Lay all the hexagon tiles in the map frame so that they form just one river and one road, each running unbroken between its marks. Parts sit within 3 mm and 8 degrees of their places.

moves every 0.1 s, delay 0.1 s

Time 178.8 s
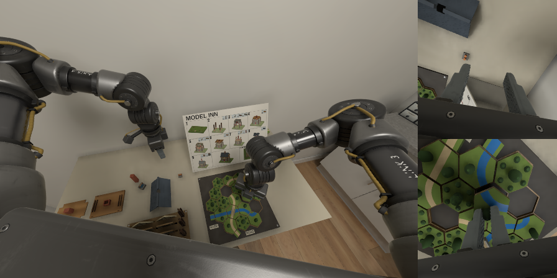C550 R541659299500600500590500456012e594564314 L450628336500600500464500593051e395535327 E509550

hold
hold
hold
R501503500e499500500
R502506500e501501500
R501509500
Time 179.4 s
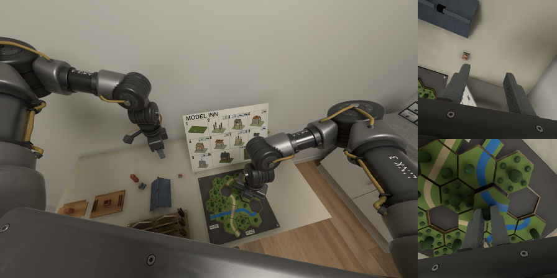C550 R541660299500600500589500455012e594565314 L450628336500600500464500593051e395535327 E509550

R501509500
R500508500
R500507500
R500504500
hold
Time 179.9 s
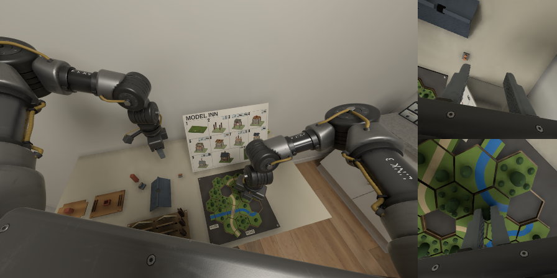C550 R542663299500600500589500455012e594567313 L450628336500600500464500593051e395535327 E509550

hold
R500501500500500500510
R500501500500500500509
hold
hold
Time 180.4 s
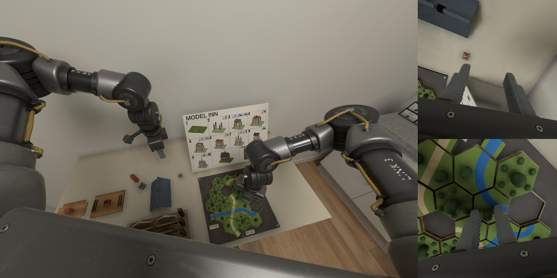C550 R542664299500600500589500455021e594568313 L450628336500600500464500593051e395535327 E509550

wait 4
R501493500
R501485500
R504477503499504501500
R509475508499508501507
R519479518498511502500
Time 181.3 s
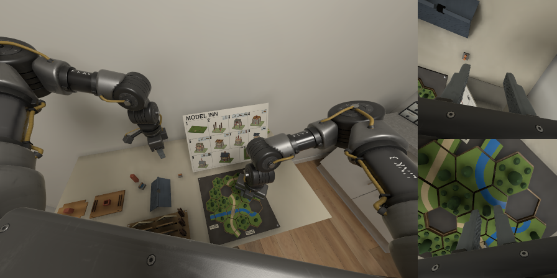C550 R542659300500600499589500454021e595564313 L450628336500600500464500593051e395535327 E509550

R529486527497512502500
R536494534497513502500
R540498538498513502500
R542500540498514501500e533493482
R542499540498513501500e527491483
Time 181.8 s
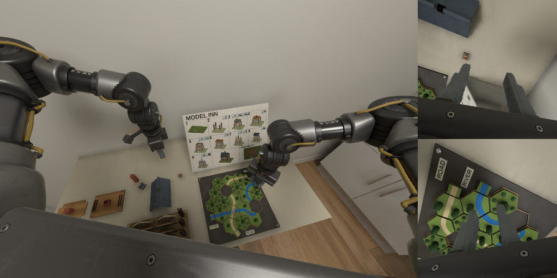C550 R555653312496600496578500437028e612557307 L450628336500600500464500593051e394535327 E509550

R543499539498513502500
R544500539498513502500
R544500539499513502500
R544500539499513502500
R543500539499513502500
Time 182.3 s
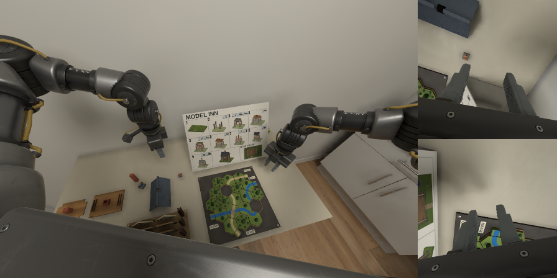C550 R576652331492599493562500422028e622554300 L450627336500600500464500593051e394534326 E509550

R540500541499513502500
R535500543499513502500e486501510
R528500545499513502500
R518500543499513502500
R509501540499513502500
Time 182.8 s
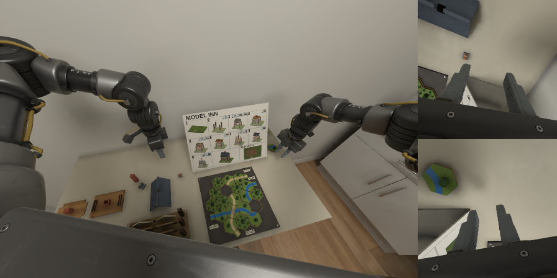C550 R594653351486599493544500410028e619556303 L450628336500600500464500593051e394535327 E509550

R503500535500514501500
R499501529500513500500
R498502520501511499500
R498503513501508499500
R499503506
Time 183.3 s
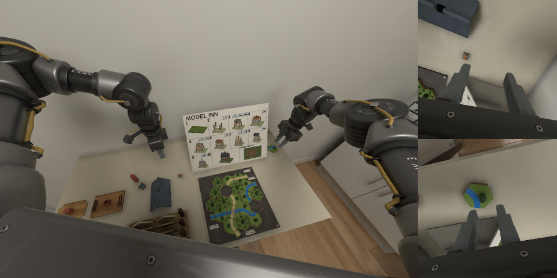C550 R596653367483598496524500403028e602562311 L450628336500600500464500593051e395535326 E509550

R500502502500502500500
hold
hold
hold
R499510499
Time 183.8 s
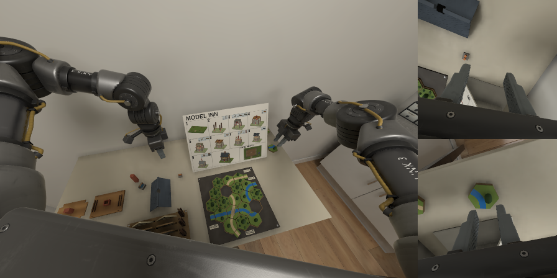C550 R596654368483598497520500402028e599564312 L450628336500600500464500593051e395535327 E509550

R499521497
R499529497
R500527499500500500473
R500518500
R500509500
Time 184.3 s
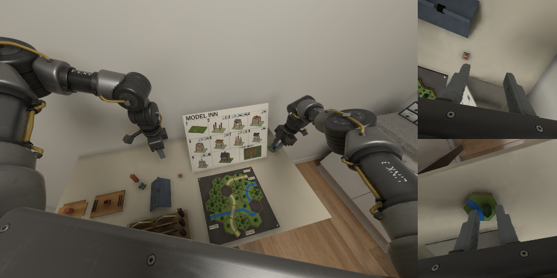C550 R596664368483598496520500402018e596570312 L450628336500600500464500593051e394535327 E509550

hold
hold
hold
hold
hold
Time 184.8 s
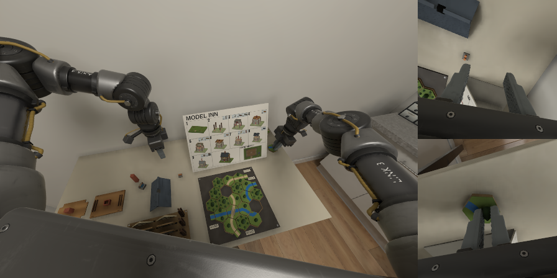C550 R596665368483598497520500402012e595572312 L450628336500600500464500593051e395535327 E509550

R500495500500499500500
R500486499500497500500
R502474497500490500500
R504467490500484500500
R507466477500479500500
R509471463500478500500
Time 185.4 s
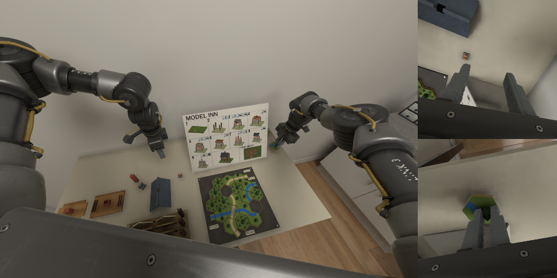C551 R596657366483598495531500405012e600565311 L450628336500600500464500593051e395535326 E509550

R506482449499478500500
R499491441499478501500e551478470
R487497439499479501500
R476499441499479501500
R466500444499478500500
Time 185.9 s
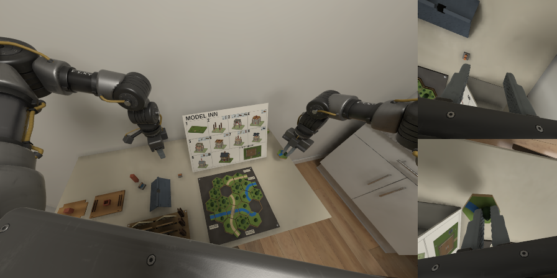C550 R597649344487599490562500422012e624552299 L450628336500600500464500593051e394535327 E509550

R462500447499478500500
R460500449500478500500
R460500449499478501500e496498504
R459501449499478501500e490500509
R459500451499478500500e483500515
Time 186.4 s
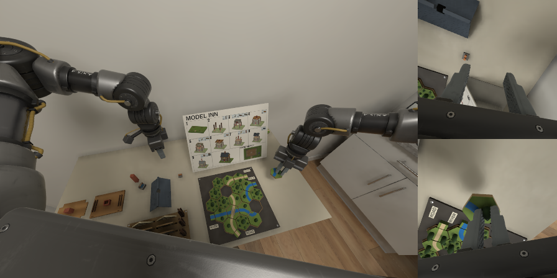C550 R580649318492599486586500449012e628551296 L450628336500600500464500593051e395535327 E509550

R459501453499479500500e477505518
R460501455499479500500e471504522
R464504460500479501500e468509523
R469508467500479500500
R478515477500482500500
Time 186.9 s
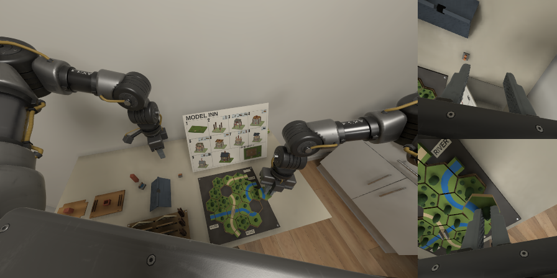C550 R561649296497599483599500483012e616552304 L450628336500600500464500593051e395535327 E509550

R487521487499487500500
R495521495
R499517499
R501510499
R500503500501500500500
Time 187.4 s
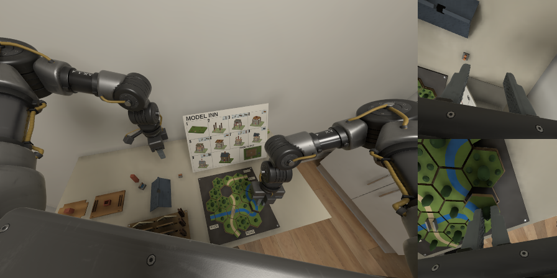C551 R555658290500598482600500502012e608561308 L450629336500600500464500593051e395536327 E509550

R500500500
hold
hold
R501503500
R501507500
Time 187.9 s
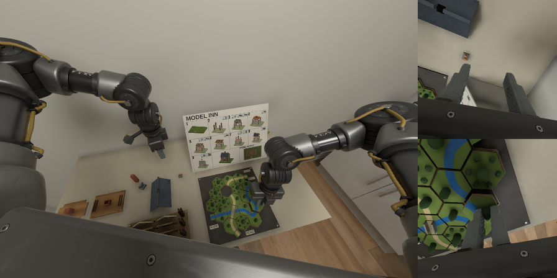C550 R555659290501599483600500502012e608562309 L450629336500600500464500593051e395536327 E509550

R500509500
R500509500
R499508500
R500507500
R500504500
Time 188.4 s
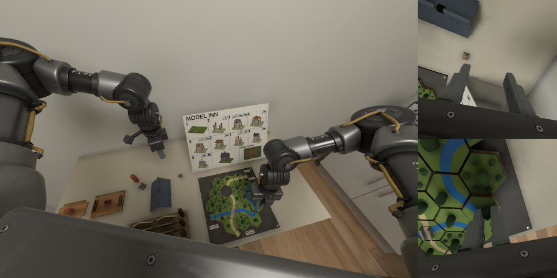C550 R555663290501599483600500502012e608565308 L450629336500600500464500593051e395536327 E509550

R500502500
hold
hold
R500501500500501500510
R500501500500501500509
hold
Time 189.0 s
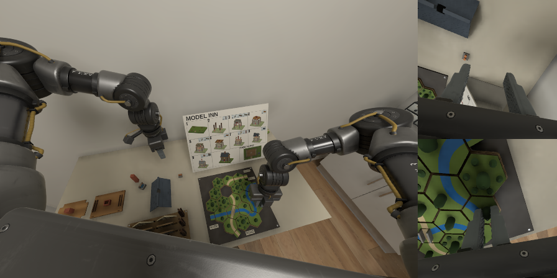C550 R555664290500598482600500501017e608566308 L450629336500600500464500593051e395536327 E509550

hold
hold
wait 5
R500494500
R500487500
R500481500
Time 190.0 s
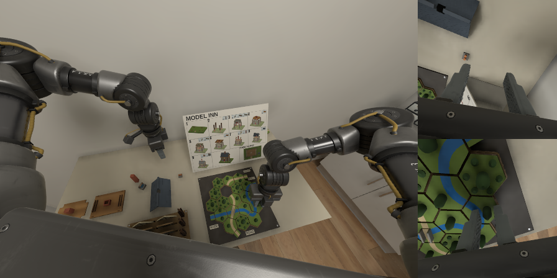C550 R555663290500598483600500501021e608566308 L450629336500600500464500593051e395536327 E509550

R500479499
R500480499
R500484500
R500490500
hold
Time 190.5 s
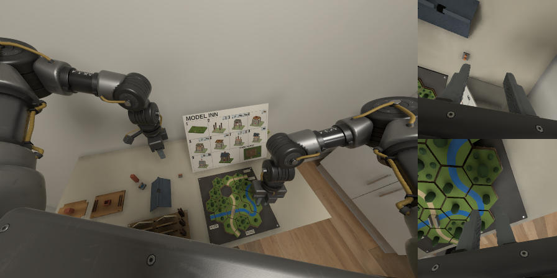C550 R555654290500599483600500501021e608559309 L450629336500600500464500593051e395536327 E509550

hold
hold
B501500501
B506500511
B516500528
L499501501 B527501547
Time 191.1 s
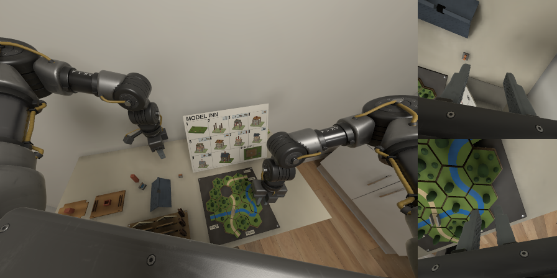C550 R555653291500599483600500501021e608558309 L450628336500600500464500593051e395536327 E509550

R498501504499499500500 B533502558
L497503503 B533502559
B529501549
B519501532
L502497497
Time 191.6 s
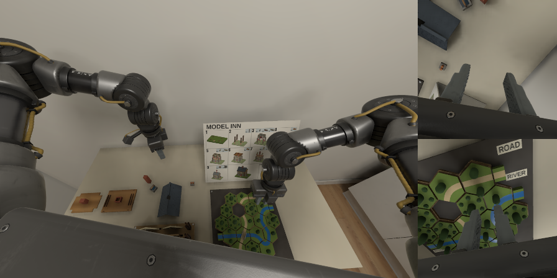C551 R555654290500598482600500502021e609558307 L450629335500600500464500593051e395536325 E509550

R503499496 L503497497
hold
hold
hold
hold
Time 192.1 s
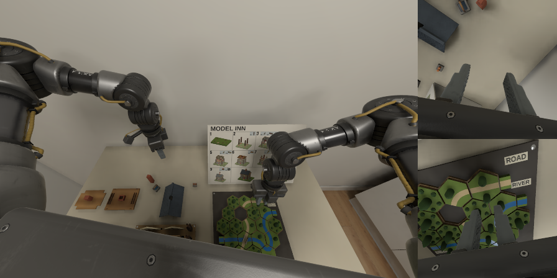C550 R555654291500598482600500502021e608558309 L450628336500600500464500593051e394536327 E509550

hold
hold
E497498
E483492
E467485
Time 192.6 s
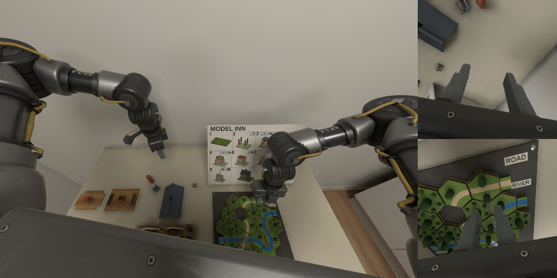C550 R555654290500598482600500502021e608558309 L449629336500600500464500593051e394536327 E509550

E460482
hold
hold
hold
hold
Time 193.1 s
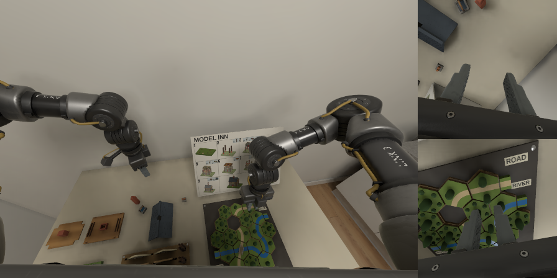C547 R546655297503598483599500516021e596559323 L434630326500600500450500587051e381537309 E500546

hold
hold
hold
R506496502500510500507
R513493505500520500500
R522489509500527500500
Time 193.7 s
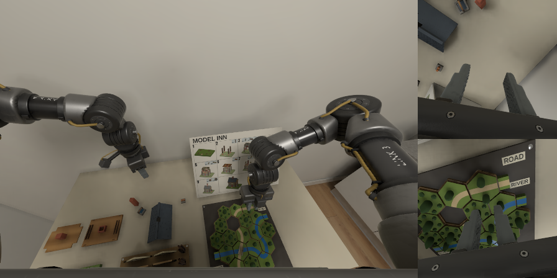C546 R547654297502598482600500510021e596559323 L434630326500600500450500587051e381537308 E500546

R529487512500528500500
R537484515500529500500
R543483517500529500500
R549483520500529500500e557481461
R554483523500529500500
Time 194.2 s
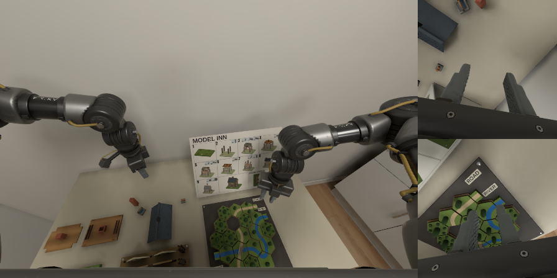C546 R563647304493598483593500463028e619554312 L434630326500600500450500587051e381537308 E500546

R555486525500528500500
R555489528500528500500
R553492533500528499500
R551494538500529499500
R546497543500529499500
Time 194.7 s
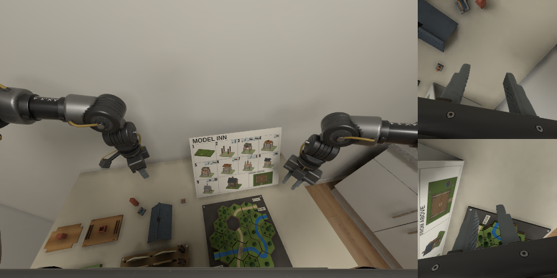C546 R588642318486598488566500425028e640549292 L434630326500600500450500587051e381538308 E500546

R542500547500529499500
R535504552501528499500e494500508
R528507557501529499500
R519510560501528499500
R511512561500529499500
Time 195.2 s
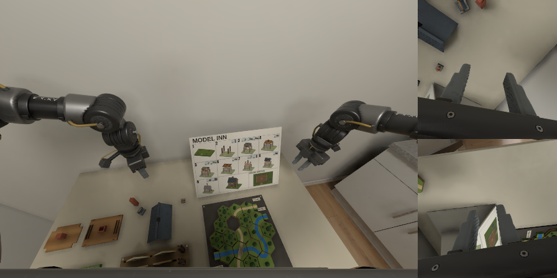C546 R606643342483598496523500403028e640549292 L434630326500600500450500587051e381537308 E500546

R504515562500529500500
R497517560501529500500
R493518553501528499500
R490517547501529499500
R490515539501529499500
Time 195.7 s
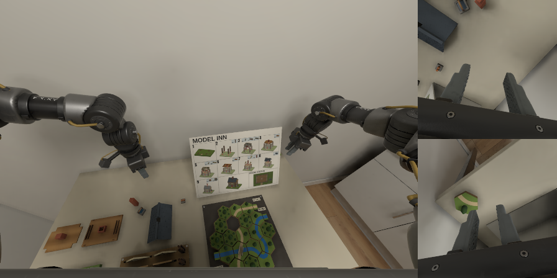C546 R607650369483598504476499403028e625557307 L434630326500600500450500587051e381537308 E500546

R490514531501528499500
R492512521500523499500
R494510513500518500500
R497506507501511500500
hold
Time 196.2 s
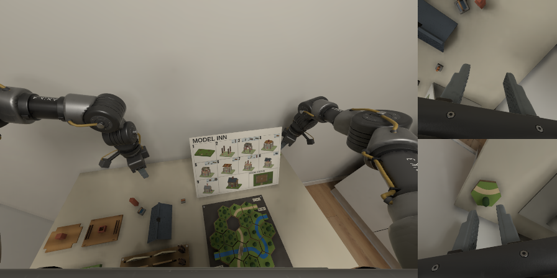C546 R604655381486599510440499420028e612565315 L434630326500600500450500587051e381537308 E500546

hold
hold
R498503502
R496508503
R496516502
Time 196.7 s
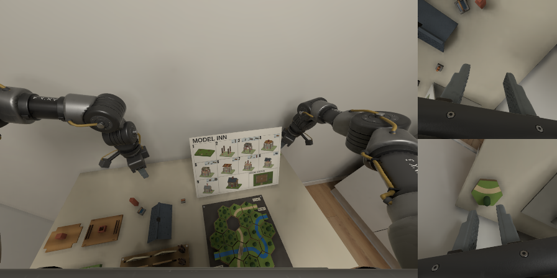C546 R603656382486598511439500421028e612566316 L434630326500600500450500587051e381537308 E500546

R498521501
R500523500
R501521500500500500473
R500515500
R500508500
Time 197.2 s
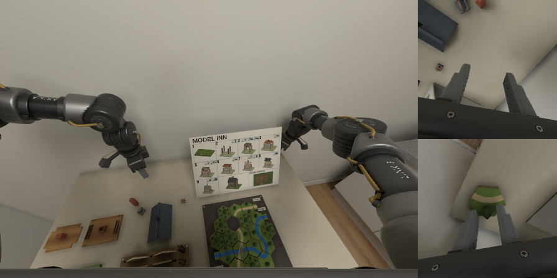C546 R603666382486598511439500421028e606572317 L434630326500600500450500587051e381537308 E500546

hold
hold
hold
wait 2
R500493500500499500500
R500485500500498500500
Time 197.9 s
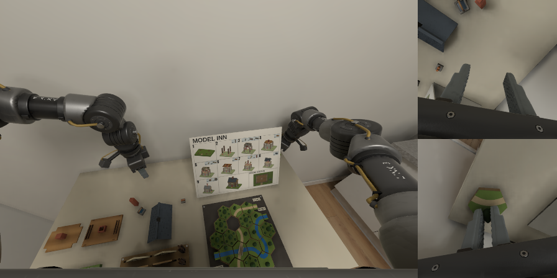C546 R603667382486598511439500421012e605574317 L434630326500600500450500587051e381537308 E500546

R501474497500495500500
R502469491499491500500e521472494
R506468480500489500500e536470485
R509472466499488500500
R511481453500488500500
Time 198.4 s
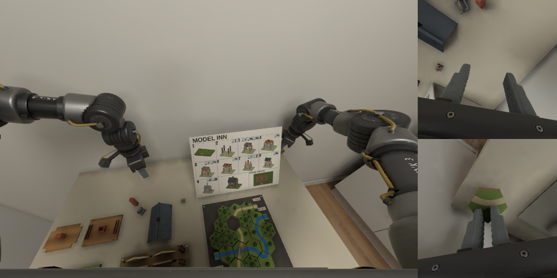C546 R604656379486599509447500415012e614564315 L434630326500600500450500587051e381537308 E500546

R512490445500488501500
R510497439500488501500
R506499438499488501500
R500500437499488500500e535494460
R495500438499488500500
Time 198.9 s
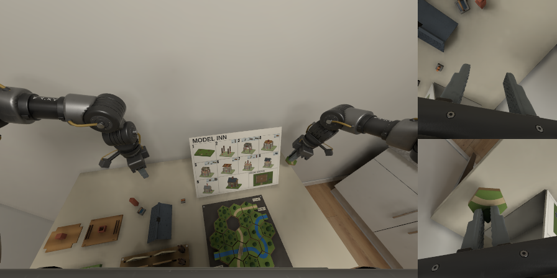C546 R608651354484598507465501406012e637559295 L434630326500600500450500587051e380537308 E500546

R488500439499488500500
R482500441499488501500
R475500445499488501500
R467500448499488500500
R459500454500488500500
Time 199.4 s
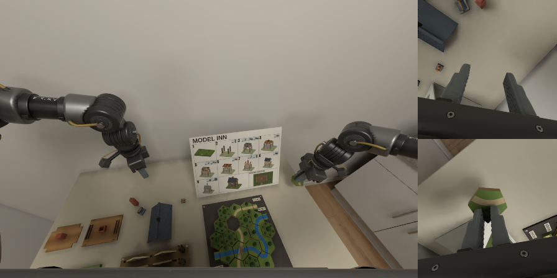C546 R602651325483599503484500401012e649558280 L434630326500600500450500587051e381537308 E500546

R454500460500489500500e492502513
R449500466499489501500
R446500471499488501500
R444500475499488501500
R442500479500488500500
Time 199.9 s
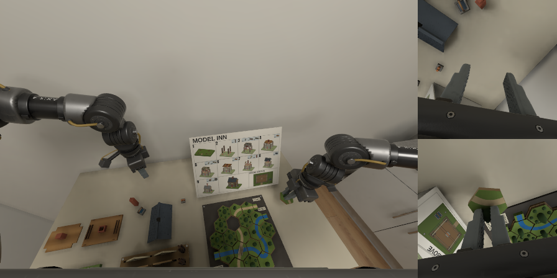C546 R580651306483599500503500400012e645560286 L434630326500600500450500587051e381537308 E500546

R441500481500488500500e452508552
R440500483500488500500e443507553
R441500484499488500500e437505550
R441500484499488500500e430507545
R444500482500488500500e431506539
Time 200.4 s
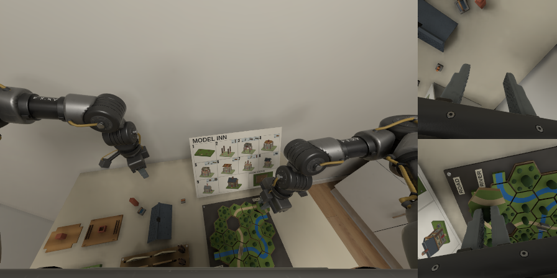C546 R552651297484599496523500403012e620563310 L434630326500600500450500587051e381537308 E500546

R447501481500488501500e432507530
R455504479500488501500
R463508480500489500500
R475514484500491500500
R486519490500493500500
